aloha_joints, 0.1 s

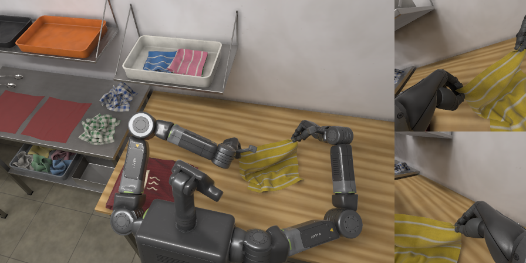R joints 80 57 -37 82 99 -76 9, 600 -302 145, -10 51 -86, 94 32 8, 0, tips 14 42 126, 20 51 126, 4 49 126, -12 47 122, -27 49 109. L joints 137 5 -100 109 76 -83 129, 470 -92 144, 14 -23 -96, -95 -30 -7, 0, tips 15 -45 122, 22 -58 125, 4 -54 123, -13 -52 122, -28 -54 109. Torso joints 136. Base. Camera -302 -249 1293, 58 24 -78, 27 -96 -10
[2.391, 0.084, -1.752, 1.907, 1.335, -1.443, 2.245, 0.00, 0.015, -0.045, 0.122, 0.022, -0.058, 0.125, 0.004, -0.054, 0.123, -0.013, -0.052, 0.122, -0.028, -0.054, 0.109, 1.390, 0.990, -0.647, 1.430, 1.722, -1.332, 0.150, 0.00, 0.014, 0.042, 0.126, 0.020, 0.051, 0.126, 0.004, 0.049, 0.126, -0.012, 0.047, 0.122, -0.027, 0.049, 0.109, 0.136, 0.000, 0.000, 0.000]

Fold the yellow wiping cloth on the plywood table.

[2.351, 0.121, -1.823, 1.895, 1.270, -1.386, 2.220, 0.00, 0.018, -0.057, 0.116, 0.021, -0.047, 0.121, 0.004, -0.053, 0.123, -0.013, -0.052, 0.122, -0.028, -0.054, 0.109, 1.386, 0.920, -0.684, 1.387, 1.645, -1.275, 0.143, 0.00, 0.017, 0.068, 0.115, 0.019, 0.036, 0.120, 0.005, 0.040, 0.122, -0.012, 0.048, 0.122, -0.027, 0.049, 0.109, 0.137, 0.000, 0.000, 0.000]
